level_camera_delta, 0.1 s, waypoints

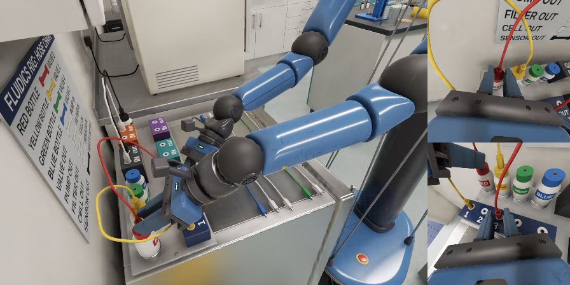R -103 454 405, -52 57 -64, -77 0 64, 23. L -158 403 285, -82 57 -7, -8 2 100, 23. Base. Camera 517, -4 62 79, 100 7 0

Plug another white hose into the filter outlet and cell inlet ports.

R510480520509495498500 L530470500495506492500 B500500500
